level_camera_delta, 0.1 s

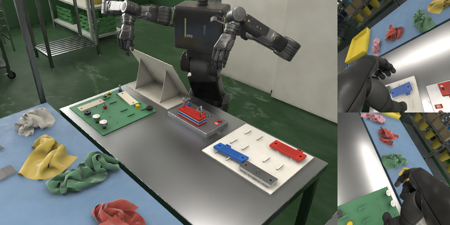R -209 594 1564, 0 100 0, -18 0 -98, 41, tips 15 8 117, 16 85 118, 7 43 74, -10 40 66, -22 39 59. L 220 582 1368, 0 100 0, 58 0 82, 68, tips 15 -5 124, 21 -88 126, 4 -89 126, -13 -88 122, -26 -87 110. Base. Camera 968, -1 52 85, 100 2 0

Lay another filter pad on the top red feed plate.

R496539499500469499499t500500500i500500500m500500500r500500500l500500500 L500500500500500500499t500500500i500499500m500500500r500500500l499498500 B500500500
